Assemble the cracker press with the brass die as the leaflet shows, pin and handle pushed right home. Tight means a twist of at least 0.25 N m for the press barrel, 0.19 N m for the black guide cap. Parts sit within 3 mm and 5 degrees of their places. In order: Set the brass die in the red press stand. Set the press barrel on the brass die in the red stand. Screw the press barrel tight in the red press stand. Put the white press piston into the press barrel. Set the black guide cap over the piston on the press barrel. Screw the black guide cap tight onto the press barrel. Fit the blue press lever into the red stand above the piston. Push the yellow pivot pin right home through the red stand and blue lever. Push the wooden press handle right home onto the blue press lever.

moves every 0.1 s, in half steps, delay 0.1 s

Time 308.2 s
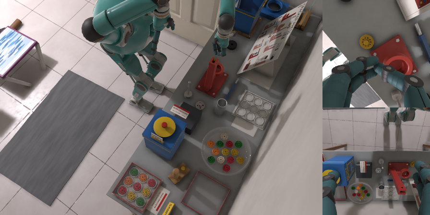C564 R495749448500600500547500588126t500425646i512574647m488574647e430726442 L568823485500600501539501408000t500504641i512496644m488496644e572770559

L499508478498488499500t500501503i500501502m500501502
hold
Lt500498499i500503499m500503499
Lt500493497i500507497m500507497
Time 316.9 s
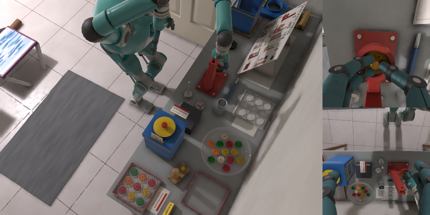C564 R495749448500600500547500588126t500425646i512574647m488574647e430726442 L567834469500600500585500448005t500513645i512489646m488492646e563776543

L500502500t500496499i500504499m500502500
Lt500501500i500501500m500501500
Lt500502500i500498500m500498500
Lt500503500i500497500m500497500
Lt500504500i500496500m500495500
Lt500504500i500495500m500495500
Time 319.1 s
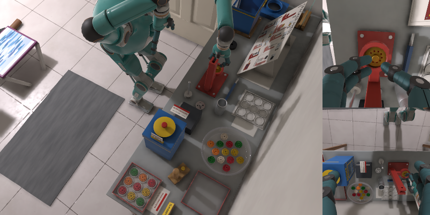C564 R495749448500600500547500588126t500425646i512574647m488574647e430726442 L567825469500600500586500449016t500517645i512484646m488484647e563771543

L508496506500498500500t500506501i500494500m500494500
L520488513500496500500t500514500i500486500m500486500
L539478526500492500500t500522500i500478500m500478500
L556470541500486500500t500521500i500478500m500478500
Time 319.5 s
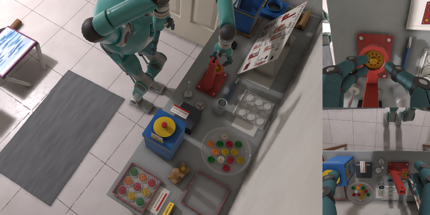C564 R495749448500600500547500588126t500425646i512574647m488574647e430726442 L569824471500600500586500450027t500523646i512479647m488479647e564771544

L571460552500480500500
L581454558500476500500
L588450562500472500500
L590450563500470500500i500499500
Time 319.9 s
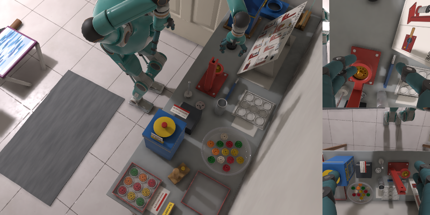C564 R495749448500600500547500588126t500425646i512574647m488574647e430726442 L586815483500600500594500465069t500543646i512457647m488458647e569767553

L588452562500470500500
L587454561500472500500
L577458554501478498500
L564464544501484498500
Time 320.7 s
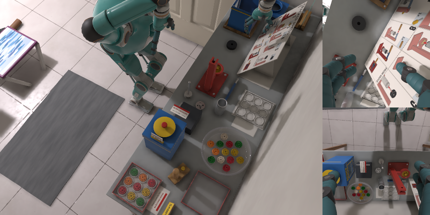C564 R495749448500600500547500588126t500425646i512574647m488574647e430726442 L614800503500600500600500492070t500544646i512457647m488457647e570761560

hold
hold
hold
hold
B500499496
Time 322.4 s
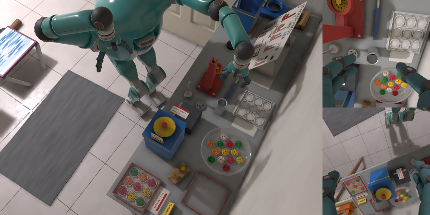C564 R444749423500600500580499561126t500425646i512574647m488574647e383726445 L575800424500600500588500452070t500544646i512457647m488457647e559760494

B501497487
hold
hold
hold
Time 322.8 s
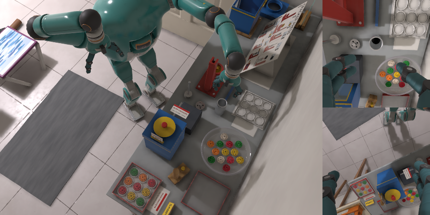C564 R437749422500600500583499556126t500425646i512574647m488574647e377726447 L568800416500600500585500447070t500544646i512457647m488457647e555760486

hold
hold
hold
hold
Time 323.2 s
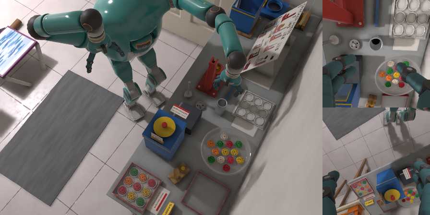C564 R438749422500600500583500556126t500425646i512574647m488574647e377726447 L568800416500600500585500447070t500544646i512457647m488457647e556760487

L500512500500502500500
L500528500500504500500
L502554501500510500500
L503576503500516500500
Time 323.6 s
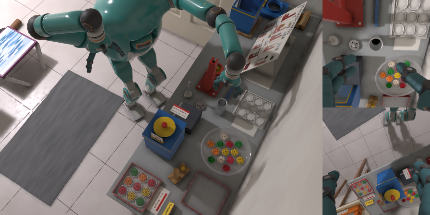C564 R437749422500600500583500556126t500425646i512574647m488574647e377726447 L568803416500600500584500446070t500544646i512457647m488457647e557762487

L503586503500518500500
L503580503500518500500
L499560502500512500500
L500538500500506500500
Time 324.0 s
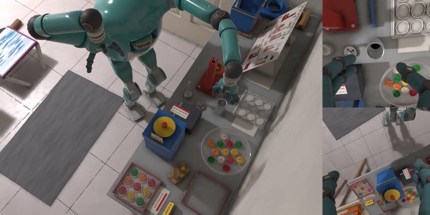C564 R438749422500600500583500556126t500425646i512574647m488574647e377726447 L569820416500600500577500436070t500544646i512457647m488457647e563770490

L500518500
hold
hold
L503512503499502502500
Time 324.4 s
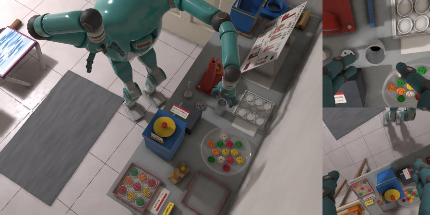C564 R438749422500600500583500556126t500425646i512574647m488574647e377726447 L568825416500600500575500434070t500544646i512457647m488457647e564773490

L504526506t500496500i500504500m500504500
L504540506t500495500i500505500m500505500
L503548503
L501544503t500495500i500505500m500505500
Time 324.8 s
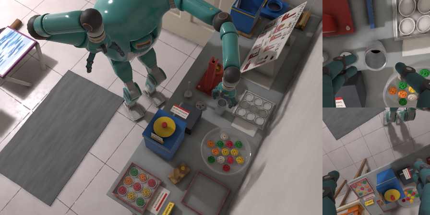C564 R438749422500600500583500556126t500425646i512574647m488574647e377726447 L569829417500600500574500433067t500542646i512458647m488458647e566775492

L500530500t500495500i500505500m500505500
L500516500t500495500i500505500m500505500
Lt500495500i500505500m500505500
L500500500t500495500i500505500m500505500
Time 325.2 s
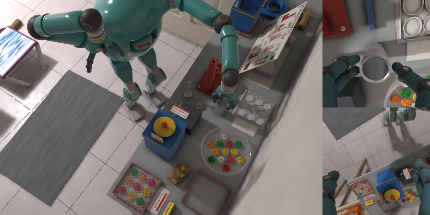C564 R438749422500600500583500556126t500425646i512574647m488574647e377726447 L569837418500600500574500433054t500536646i512465647m488465647e567779492

Lt500495500i500505500m500505500
Lt500495500i500505500m500505500
Lt500494500i500506500m500506500
Lt500496499i500503499m500503499
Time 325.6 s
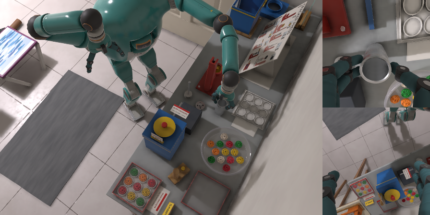C564 R438749422500600500583500556126t500425646i512574647m488574647e377726447 L569837418500600500574500433045t500531646i512469647m488469647e567779492

Lt500490497i500507498m500507498
Lt500484495i500512497m500512497
Lt500483495i500513497m500513497
L500496500t500483495i500514497m500514497
L500486500
L500470500
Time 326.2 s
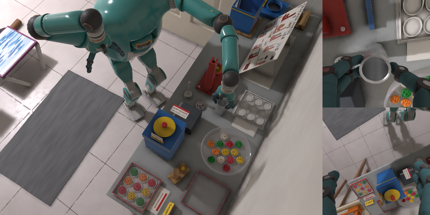C564 R438749422500600500583500556126t500425646i512574647m488574647e377726447 L569837418500600500574500433041t500529645i512471647m488471647e567779492

L501452503500496500500
L506440511500494500500
L517440532500488500500
L528450554502480501500
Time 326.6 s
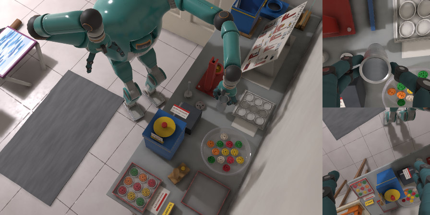C564 R437749422500600500583500556126t500425646i512574647m488574647e377726447 L570826419500600499577500436041t500529645i512471647m488471647e567774493

L541456580502468501500
L550460599499458502500
L555462608499452502500
L551464611502450501500
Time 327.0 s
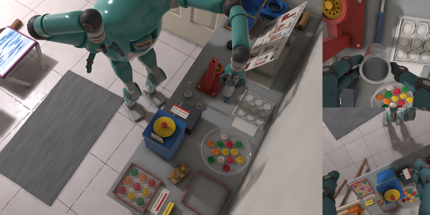C564 R438749422500600500583500556126t500425646i512574647m488574647e377726447 L578818435500600499589500454041t500529645i512471647m488471647e578768509

L542462611502450501500
L529460605502452501500
L505464588502458501500
L479468567502466501500e503478567
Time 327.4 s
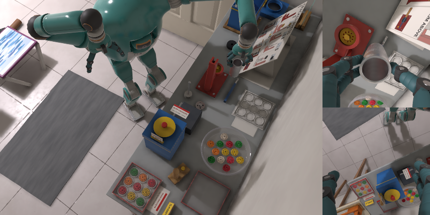C564 R438749422500600500583500556126t500425646i512574647m488574647e377726447 L588809462500600499600500494041t500529645i512471647m488471647e585764532

L452476540502472501500
L433484518502474501500
L424500508500476500500
L428514505500478500500
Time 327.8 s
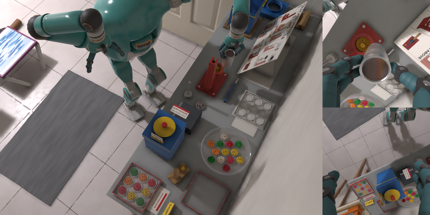C564 R438749422500600500583500556126t500425646i512574647m488574647e377726447 L576804469500600499599500516041t500529645i512471647m488471647e586760542

L453522501501484503500
L478524499501490503500
L494516499
hold
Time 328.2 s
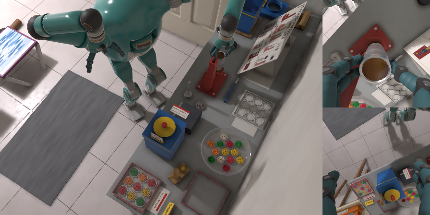C564 R438749422500600500583500556126t500425646i512574647m488574647e377726447 L567809470500600500597500526041t500529645i512471647m488471647e586761541

L500500500
hold
hold
L500502500
L500504500
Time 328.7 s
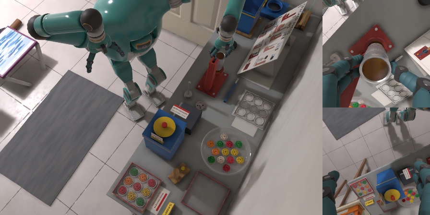C564 R438749422500600500583500556126t500425646i512574647m488574647e377726447 L567810470500600500597500526041t500529645i512471647m488471647e586761541

L500508500
L498508499
L497508501
L499508502
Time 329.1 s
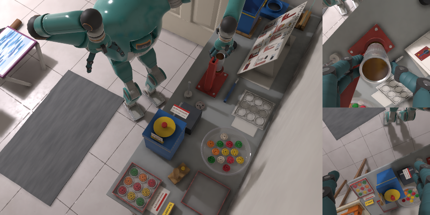C564 R438749422500600500583500556126t500425646i512574647m488574647e377726447 L567811470500600500597500526041t500529645i512471647m488471647e586761541

L500510500
L500510500
L500508500
L500504500
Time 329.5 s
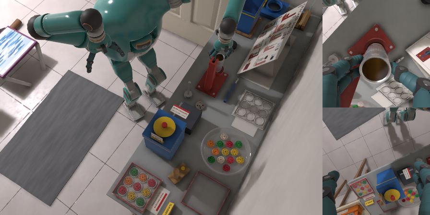C564 R438749422500600500583500556126t500425646i512574647m488574647e377726447 L567813470500600500597500526041t500529645i512471647m488471647e586762541

hold
hold
L500504500500518500500
L500504500500540500500
L500504500500564500500e500500500
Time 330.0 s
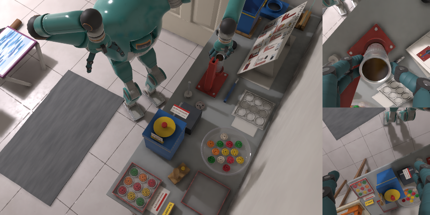C564 R438749422500600500583500556126t500425646i512574647m488574647e377726447 L567814470500600499598500521041t500529645i512471647m488471647e586762541

L498504499500586500500
L498504499500600500500
L498504499500604500500
L498504499501604498500
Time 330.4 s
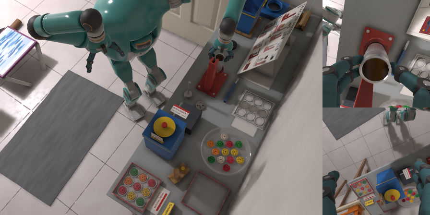C564 R438749422500600500583500556126t500425646i512574647m488574647e377726447 L567814469500600499596500472041t500529645i512471647m488471647e586763541

L498504499501606498500e500504491
L498504499502602501500
L498504499502598501500
L497504501500592500500
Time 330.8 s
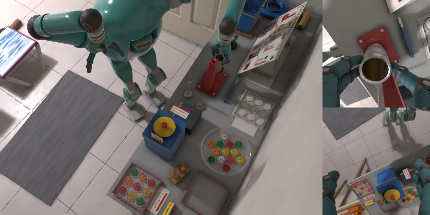C564 R437749422500600500583500556126t500425646i512574647m488574647e377726447 L567814469500600500542500409041t500529645i512471647m488471647e587765540

L497504501500578500500t500488497i500510498m500510498
L497504501500550500500t500496499i500503499m500503499
L500504500500514500500t500501500i500499500m500499500
L500504500500468500500t500502500i500498500m500498500e497490501
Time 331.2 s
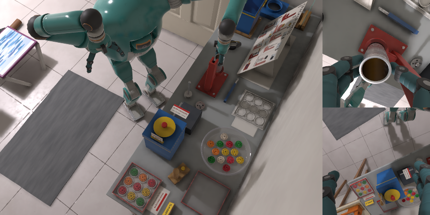C564 R438749422500600500583500556126t500425646i512574647m488574647e377726447 L567814469501600500489500401042t500530645i512471647m488471647e587766539

L500504500500426500500t500503500i500497500m500497500
L500502500500400500500t500504500i500496500m500496500
L502500501500388500500t500505500i500496500m500496500
L502500501500384500500t500503500
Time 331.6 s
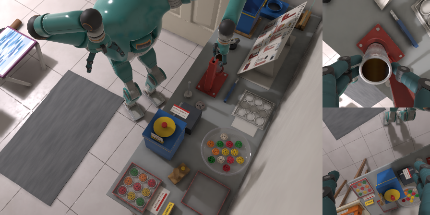C564 R438749422500600500583500556126t500425646i512574647m488574647e377726447 L567814469501600500524500403047t500532645i512468647m488468647e587765540

L502500501498384499500i500499500m500499500
L501502503498382499500e497486507
L499502502498382499500
L499502502500382500500
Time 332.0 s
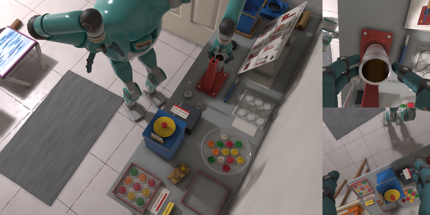C564 R438749422500600500583500556126t500425646i512574647m488574647e377726447 L567815469501600500590499456054t500536645i512465647m488465647e586763541

L500502500500392500500t500496500i500504500m500504500
L500502500500434500500t500495500i500505500m500505500
L500500500500482500500t500495500i500505500m500505500
L500500500500534500500t500495500i500505500m500505500
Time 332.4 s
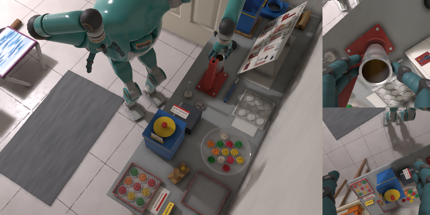C564 R438749422500600500583500556126t500425646i512574647m488574647e377726447 L567815470501600500593499537049t500533645i512467647m488467647e586762541

L500500500500572500500t500499500i500505500m500505500
L500502500500598500500i500501500m500501500e501502503
L500502500500612500500t500494499i500504499m500504499
L501500498500616500500t500487497i500508498m500508498
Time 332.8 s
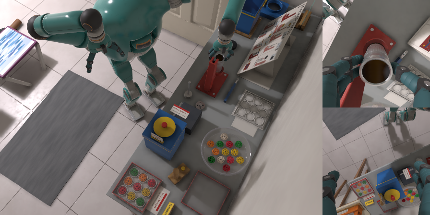C564 R438749422500600500583500556126t500425646i512574647m488574647e377726447 L567815470501600499600499492044t500532646i512470647m488470647e586763541

L501500498500616500500t500483495i500511497m500512497
L498500499500616500500i500511497e501504498
L498500499501616498500t500484496i500512497m500513497
L498500499501618498500
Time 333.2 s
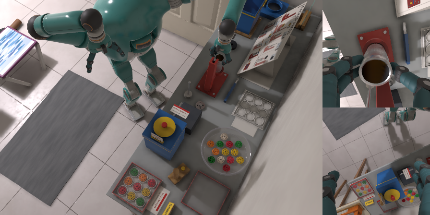C564 R438749422500600500583500556126t500425646i512574647m488574647e377726447 L567815469500600499558499419042t500530645i512471646m488471647e587765541

L497500501500610500500t500488497i500509498m500509498
L497500501500570500500t500496499i500503499m500503499
L499500502500520500500t500501500i500499500m500499500
L500500500500468500500t500502500i500498500m500498500
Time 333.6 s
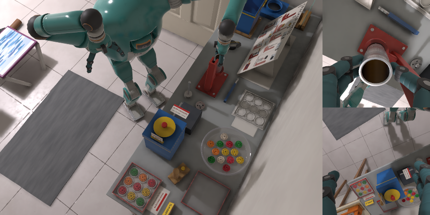C564 R438749422500600500583500556126t500425646i512574647m488574647e377726447 L567815469501600499492499400042t500530645i512471646m488471647e587766540

L500500500500428500500t500503500i500497500m500497500e497490501
L500500500500402500500t500504500i500496500m500496500
L502500501500388500500
L502500501500382500500i500497500m500497500
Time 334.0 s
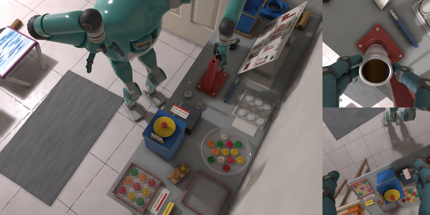C564 R438749422500600500583500556126t500425646i512574647m488574647e377726447 L567815469501600500533499406048t500534645i512468646m488468647e587765540

L500500500500382500500e497490501
L500500500498384499500
L499498502498382499500
L501500503500382500500
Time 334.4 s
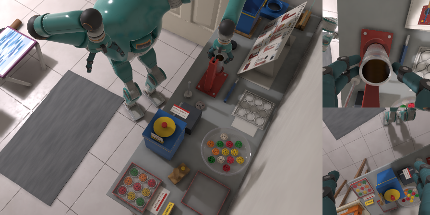C564 R438749422500600500583500556126t500425646i512574647m488574647e377726447 L567815469501600499594499466053t500536645i512465646m488465646e586764541

L500500500500390500500t500496500i500504500m500504500e497486503
L500500500500432500500t500495500i500505500m500505500
L500500500500484500500t500495500
L500500500500534500500t500495500i500505500m500505500
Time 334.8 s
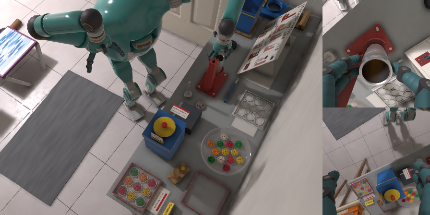C564 R438749422500600500583500556126t500425646i512574647m488574647e377726447 L567815470502600500594499534050t500534645i512467646m488466647e586762541

L500500500500572500500t500501500i500505500m500505500
L500502500500598500500t500499500i500501500m500501500
L501502498500612500500t500493498i500504499m500504499
L501502498502616501500t500486497i500507498m500508498
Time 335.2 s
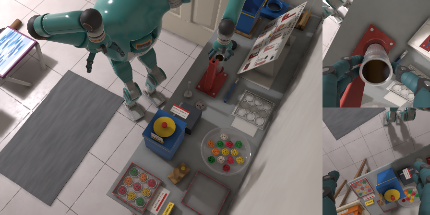C564 R438749422500600500583500556126t500425646i512574647m488574647e377726447 L567815470501600499600499502045t500532646i512470647m488470647e586763541

L500500500502616501500t500483495i500511497m500511497e501504498
L498500499500618500500t500484496
L498500499500618500500t500484496i500512498m500512498
L497500501500618500500
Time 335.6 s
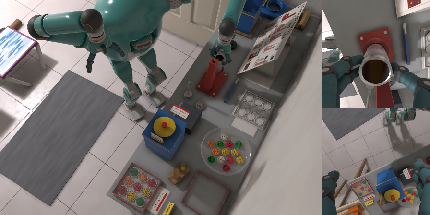C564 R438749422500600500583500556126t500425646i512574647m488574647e377726447 L567815469501600500567499426042t500530645i512471646m488471646e587765540

L497500501500608500500t500488497i500509498m500509498e500500500
L498500499500568500500t500496499i500503499m500503499
L500500500500522500500t500501500i500499500m500499500
L500500500500468500500t500502500i500498500m500498500
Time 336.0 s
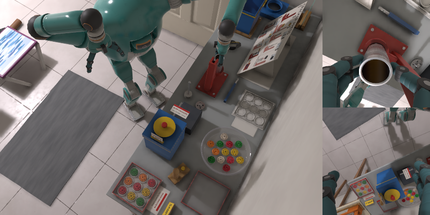C564 R438749422500600500583500556126t500425646i512574647m488574647e377726447 L567815469501600500489500401042t500530645i512471647m488471647e587766540

L500500500500426500500t500503500i500497500m500497500
L500500500500400500500t500503500i500496500m500496500
L502500501498390499500t500503500
L502500501498384499500
